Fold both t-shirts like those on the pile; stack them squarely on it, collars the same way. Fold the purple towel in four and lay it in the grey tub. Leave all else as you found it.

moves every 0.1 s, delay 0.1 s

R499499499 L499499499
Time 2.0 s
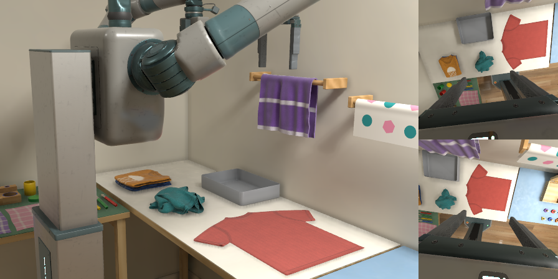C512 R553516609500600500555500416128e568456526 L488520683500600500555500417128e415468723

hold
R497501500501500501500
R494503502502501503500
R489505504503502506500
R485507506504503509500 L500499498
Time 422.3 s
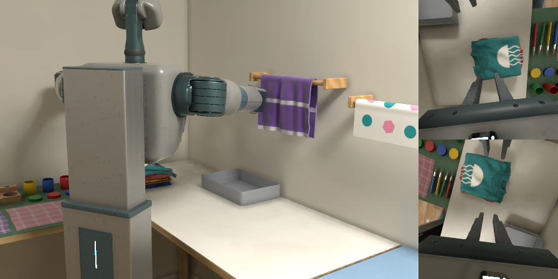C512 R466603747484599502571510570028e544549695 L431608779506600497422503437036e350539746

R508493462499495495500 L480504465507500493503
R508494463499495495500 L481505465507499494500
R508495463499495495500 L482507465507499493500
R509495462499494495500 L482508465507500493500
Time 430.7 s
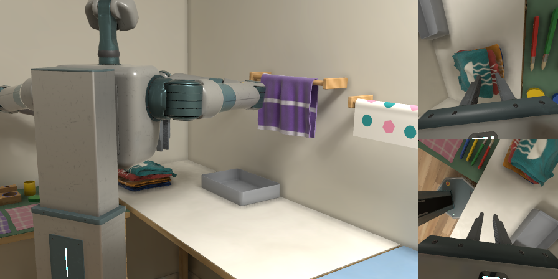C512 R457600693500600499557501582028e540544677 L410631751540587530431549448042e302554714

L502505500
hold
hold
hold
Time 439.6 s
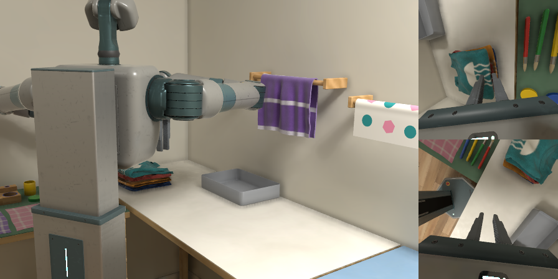C512 R457600693500600499557501582028e540544677 L405633747540587530431550448024e298554709

L491468492495500507500e502482505
L495462493493500509500
L500461494492500511500
L506461493491500512500
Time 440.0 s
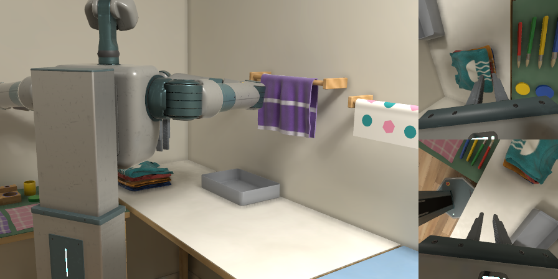C512 R457600693500600499557501582028e540544677 L402623745534591526428542446024e297548710

L510461493491500512500
L514462493492500511500
L517464493492500511500
L521465493493500510500
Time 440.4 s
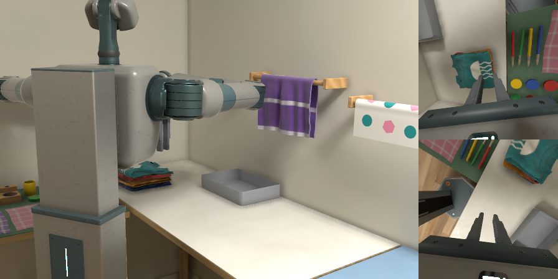C512 R457600693500600499557501582028e540544677 L404610743521596516423526442028e306543718

L523468494493500510500
L521473495494500508500e538483523
L517480497496500506500e531486517
L510488498498500503500e517490509
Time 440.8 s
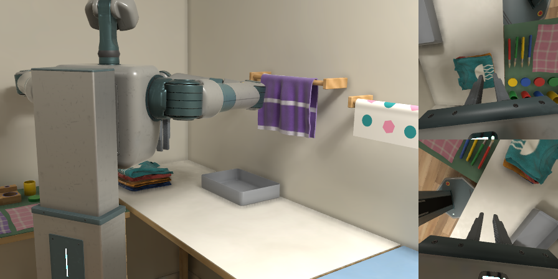C512 R457600693500600499557501582028e540544677 L412599741510599508421512440028e321537728

Le508497504
hold
hold
hold
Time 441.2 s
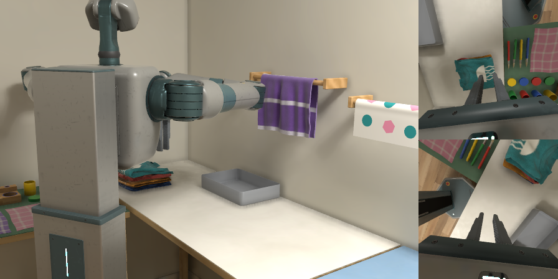C512 R457600693500600499557501582028e539544677 L414596741507600506420509440028e325534730

hold
hold
B499500497
B498501487
B496502473
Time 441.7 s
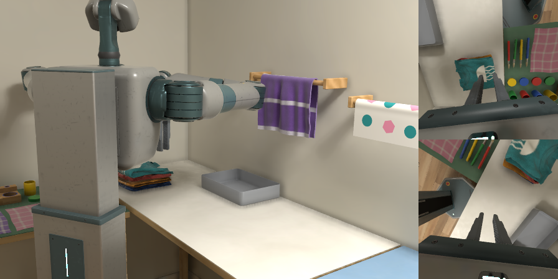C512 R458600693500600499557501582028e540544677 L414596741507600506420509440028e325534730

B493503459
B490503448
L501498497 B489504437
B488504429
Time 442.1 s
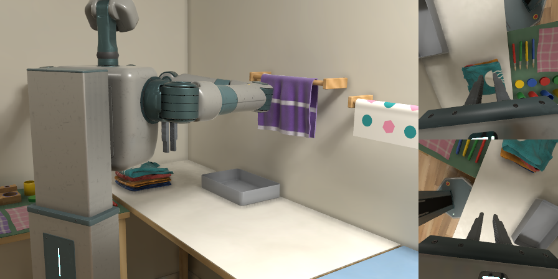C512 R466600686500600499565501576028e546544662 L428596739508600505414509449028e338534738

R500499499 B487505424
B486505422
B487505423
B487505427
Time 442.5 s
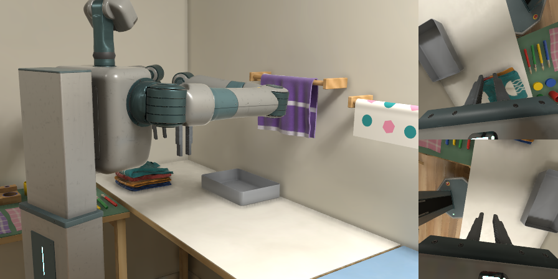C512 R480600671499600499580501560028e553544630 L455596730509600503406509468028e366534748

B489504434
B490503443
B492503454
B494502467
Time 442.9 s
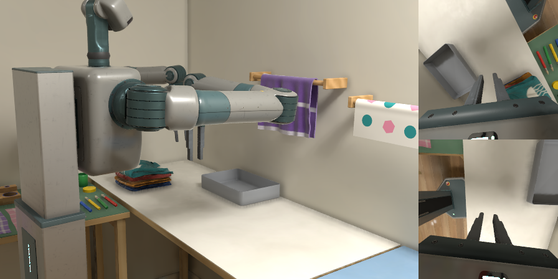C512 R490600654499600499590501544028e554544600 L476596718509600501401509487028e393534752

L499499499500500500500 B497501482
hold
hold
hold
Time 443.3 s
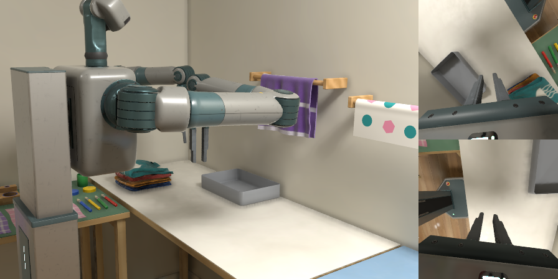C512 R493600648499600499593501538028e553544590 L483596713509600501401509493028e402534752

hold
hold
R500497498 L500497498
R500492499e500494499 L500492499e502494500
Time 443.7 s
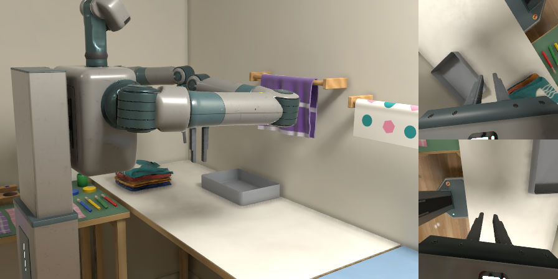C512 R493600649499600499593501538028e553544590 L483596713509600501401509493028e402534752

R500484499e500486500 L500483499e502485500
R499475499e500477500 L499474499e501477500
R499469498e500472500 L499468498e502472500
R499466498e500469500 L499466498e502471500
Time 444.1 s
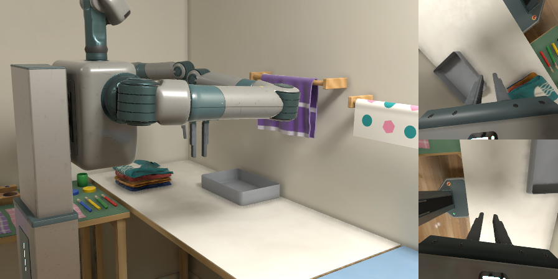C512 R493594649499600499593501538028e553540591 L483590713509600501401509493028e402530752

R500468498e500471499 L500468498e502471500
R500470499e500472499 L500470498e502472500
R500470499e500472499 L500471499e502472500
R500471499e500472500 L500471499e502472500
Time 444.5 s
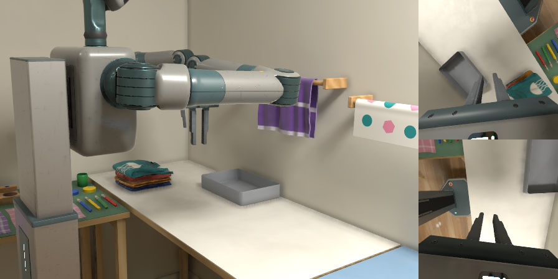C512 R493583649499600499593501538028e553529591 L483579713509600501401509493028e402520752

R499473498e500474499 L499473499e501474500
R499479498e500478499 L499478498e501476500
R499487498 L499486498
hold
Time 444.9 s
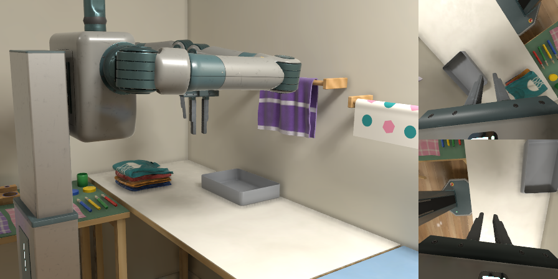C512 R493574649499600499593501538028e553519591 L483570713509600501401509493028e402510752

hold
hold
R500498499
hold
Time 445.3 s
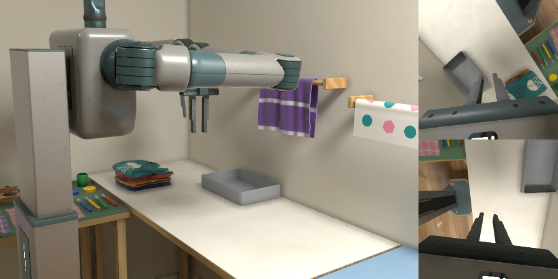C512 R493574649499600499593501538028e553518591 L483570713509600501401509493028e402508752

hold
R504493497 L501493497500498500500
R509486495501499499503 L504486495500496499503
R519474492502497498500 L509476491501493498500
R527465490502496497505e510458475 L513467488501490498500
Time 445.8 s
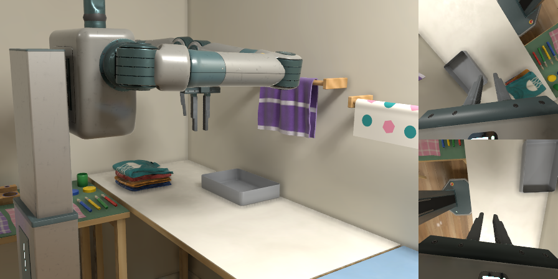C512 R494571648500600500592500538031e553516590 L484567712510600501401510490031e403507752

R533458490502495496500 L516461487501488498500
R536456490502495496500 L519458488501487497504
R536457492502495496500 L520460490501487497500
R538458494502495496504e504463470 L522460491501487497500
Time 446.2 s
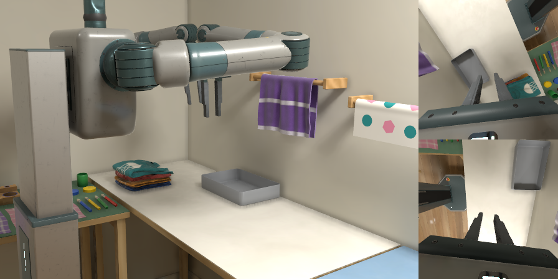C512 R506557645504600502590495544033e557503581 L489554709512599504404513477035e409501751

R539459495502495495500e502460470 L523461493501487497500
R540459497503495495500 L524462493501487497504
R540460498503495495500 L526462493501486497500e526475488
R542461500503495495503 L527463494501486497500e527474486
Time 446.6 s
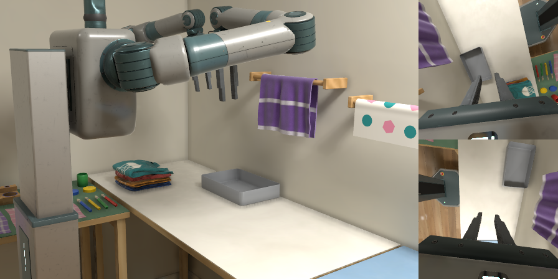C512 R520543644509599506587489549037e558490570 L498541707515599507409517462039e417494748

R543463502502495495500e498476480 L529464494501487497500
R544464504502496495500e496473482 L529466496502488497503
R544465506502497496500e495475486 L530467497502491497500
R544466508503499496503 L531468499
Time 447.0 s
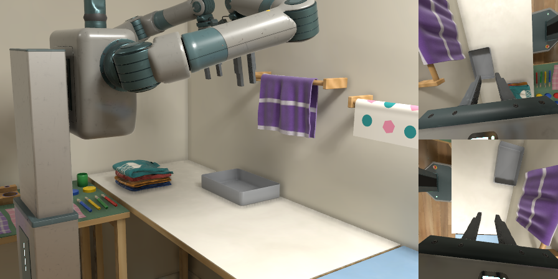C512 R535530645514599509583484554040e557482563 L508529705517598511417520448042e426485743

R545468510 L534470501501499498500
R546470511502500496500 L536471503501500498500
R547472513502500497500 L538473505502500498500
R547473515502500496500 L539475506502500497504
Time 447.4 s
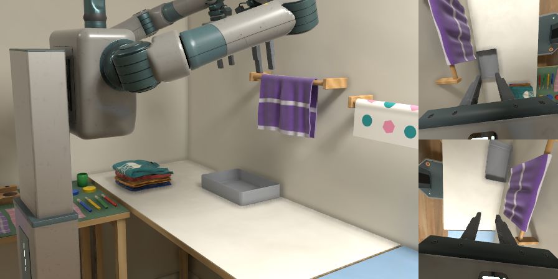C512 R551519649517598511582480554043e556477561 L520519706518598512418522446042e435479737

R547474516502500497500 L540476507
R546476517502500496503 L540477508
R541480516e493493518 L536480508501500498500
R533484514502500497500 L529485506
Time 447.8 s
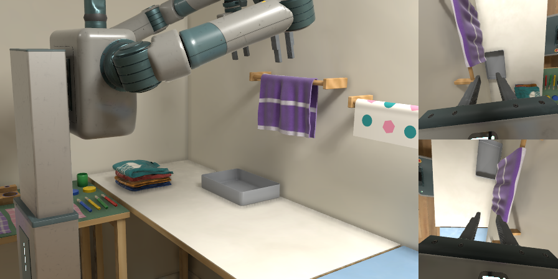C512 R568511655519597513581477554046e554475565 L534511708520597513419523447046e445475730

R521490509 L518491504502500498500
L508495502
hold
R499498500 L498498499500500499500
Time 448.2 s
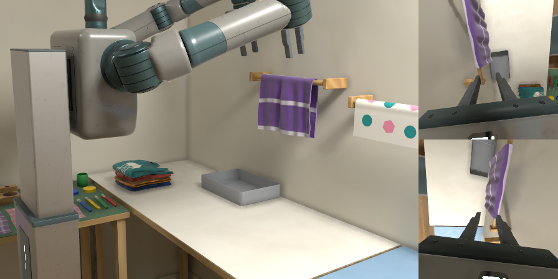C512 R575508658520597514581475553046e552473569 L541508710521597514419525447046e451473725

L498499499
R499499500
hold
hold
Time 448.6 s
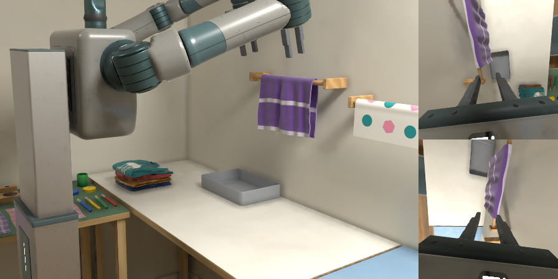C512 R575508658521597514581475553046e552473569 L541508710521597514419526447046e451473725

hold
R498499499
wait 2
R503501500 L504500499
R508503501 L509502499
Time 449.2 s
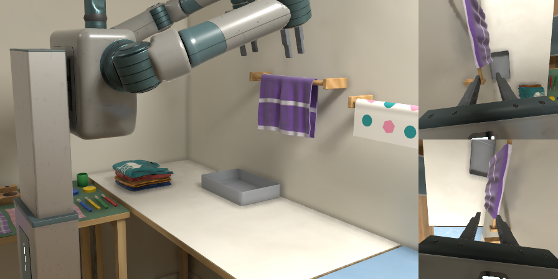C512 R575508658521597514581474553046e552473569 L541508710521597514419526447046e451473725

R515506501500500499500 L517506498e516501488
R519509502 L522509498
R521512502 L525512499
R521515503 L524514499
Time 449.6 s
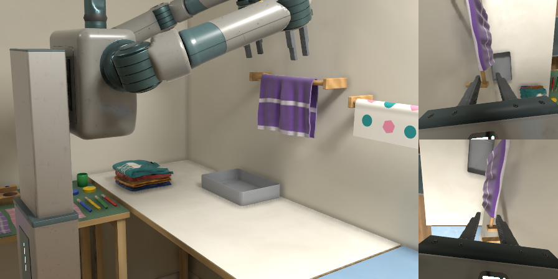C512 R581510659522597514581474553046e553474570 L547510710521597514419525447046e454473722

R519518503 L521517501
R516520504 L518519502
R513523504 L513523503
R509524505 L509525504
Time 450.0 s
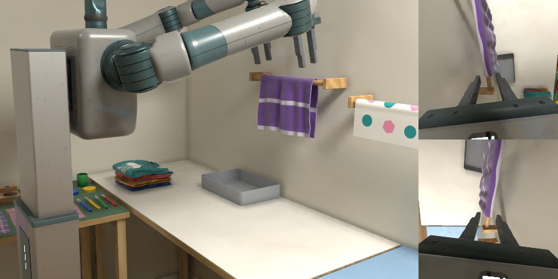C512 R588517660522597514581474553046e554478572 L555517710521597514419525447046e460476718

R505522504 L505522503
R502516502 L503517502
R500509500e501504502 L500509501
hold
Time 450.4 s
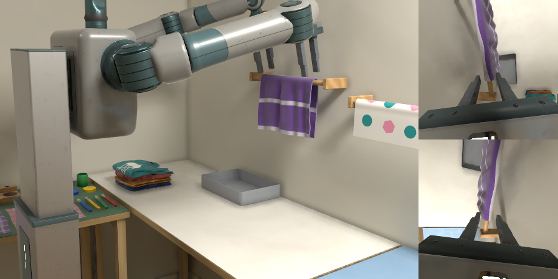C512 R590524662522597514581474553046e555483572 L558524712521597514419525447046e462481719

hold
hold
hold
R499499500
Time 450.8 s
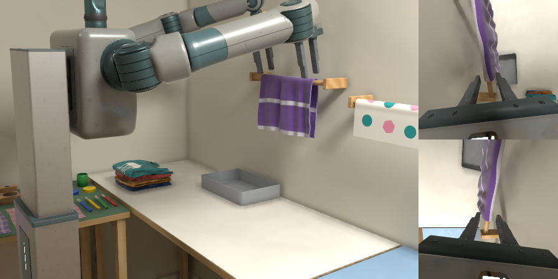C512 R590525661522597514581474553046e555483572 L557525712521597514419526447046e462482719

hold
R499500500 L499500499
R499502500 L499502499
R500504500 L500505500
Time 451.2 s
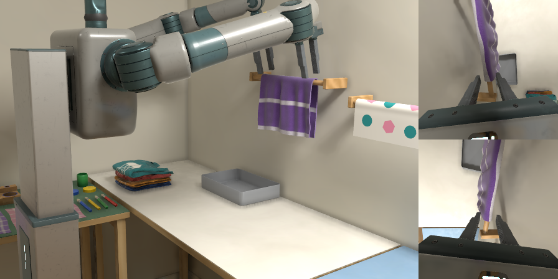C512 R590525662522597514581474553046e555483572 L558525712521597514419526447046e462482719

R500506500 L500506500
R500506500 L500506501
R500506500 L500505501
R500505500 L500505501
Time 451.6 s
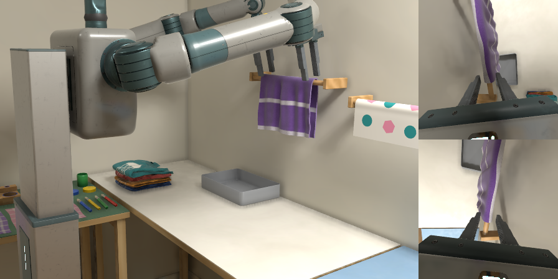C512 R591528662522597514581474553046e556484572 L558527712521597514419526447046e462483719

R500505501 L500506500
R500505501 L500506500
R500505501 L500506500
R500505500500501500500 L500506500
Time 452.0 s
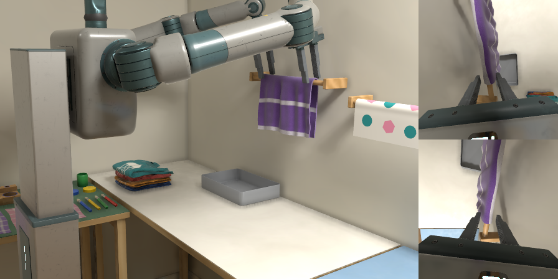C512 R592530662522597514581474553046e556485572 L559530712521597514419526447046e463485720

R500505500 L500505500
L499503500
hold
hold
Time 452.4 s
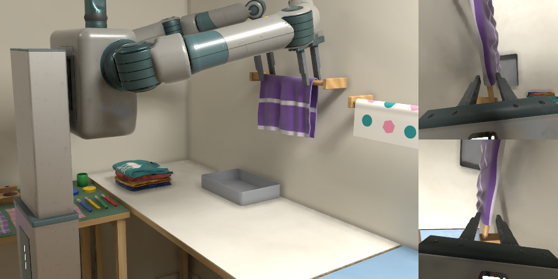C512 R592531663522597514581474553046e556487573 L559532713521597514419526447046e463486720

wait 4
R499498499
hold
hold
hold
R498500499500499500494 L498500499500500499494
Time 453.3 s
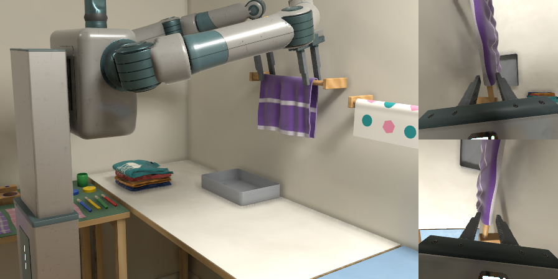C512 R592531662522597514581474553046e556486573 L559532713521597514419526447046e463486720

R498501499500499500488 L498500499500500499488
L498501500
R497501499
hold
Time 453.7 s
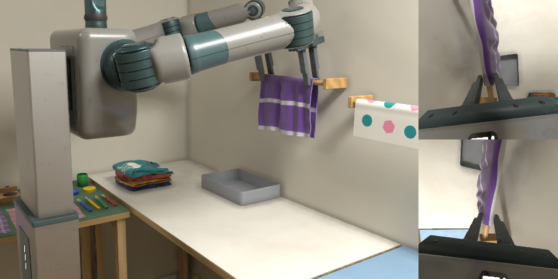C512 R592532662522597514581474553034e556487572 L559532713522596514419526447034e462486720

hold
L498499499
hold
hold
hold
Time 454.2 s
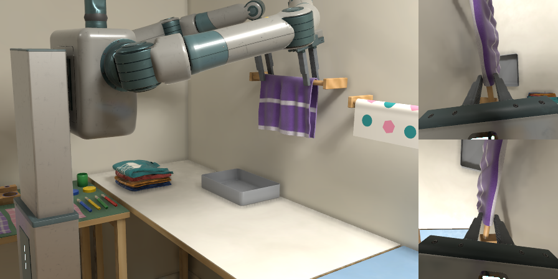C512 R592532662522597514581474553034e556487572 L559532713522596514419526447034e462486721

R499499499500500500497 L498499499500500500497
hold
R499499499500500500497 L498499499500500500497
hold
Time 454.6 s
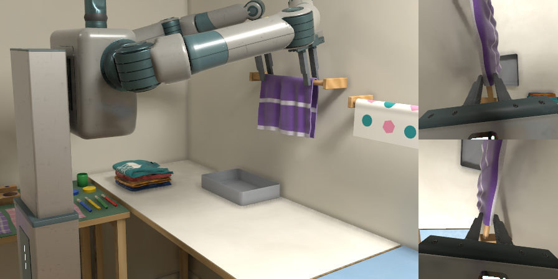C512 R592532662522597514581474553028e556487572 L559532713522597514419526447028e462486721

R498499499500500500497 L498499499500500500497
hold
R498499499500500500497 L498499499500500500497
hold
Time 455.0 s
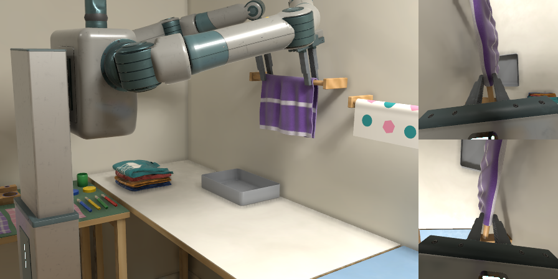C512 R592532662522597514581474553025e556487572 L559532713522596514419526447025e462486721

R498499499500500500497 L498499499500500500497
hold
L498499499500500500497
hold
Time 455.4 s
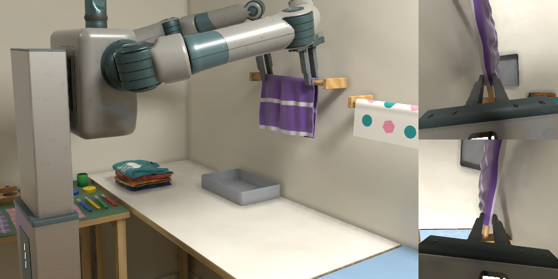C512 R592532662522597514581474553024e556487572 L559532713522596514419527447024e462486721

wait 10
R498498499 L497498499
R497497499
R497496499 L497497498e504497496
R497495499 L497496498
R497494498500500500497 L496495498
R497494498 L496494498
R497494498 L496494498
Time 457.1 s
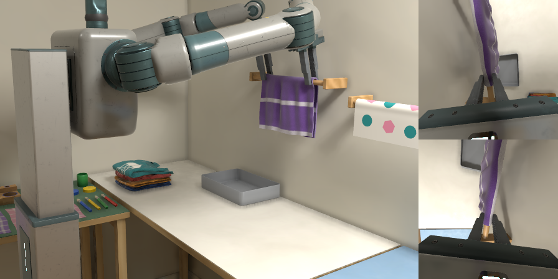C512 R592532662521597514581474553024e556487572 L559532713522596514419527447024e462485721

hold
R497495499 L497495498
R497496499 L497495498
R498496499500500500497 L497495498
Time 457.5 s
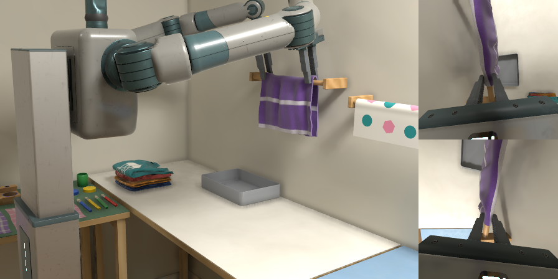C512 R591530662521597514581474553023e556486572 L559531713523596514420527447024e462485721

R498497499500500500497 L497496499500500500497
R498498499 L497497499500500500497
R498498499500500500497 L498498499500500501497
L498498499500500501497
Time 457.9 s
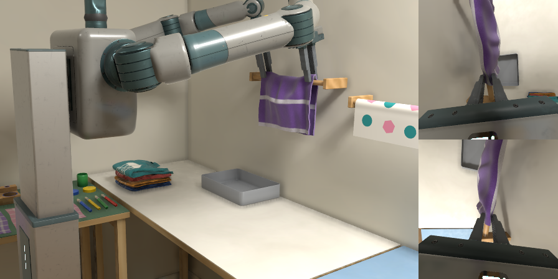C512 R591529662521597514581474553021e556486572 L558529712523596515420527447022e462484720

R498498499500500500497 L498498499499500501497
L498498499500500500497
R498498499500500500497 L498498499500500500497
L498498499500500500497
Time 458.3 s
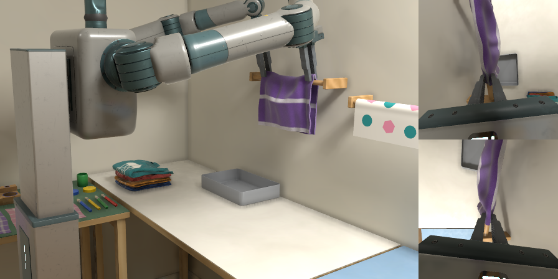C512 R591529662521597514581474553017e556485572 L558529712522597514419526447019e462484720

R498498499500500500497 L498498499500500500497
L498498499500500500497
R498498499500500500497 L498498499500500500497
L498498499500500500497
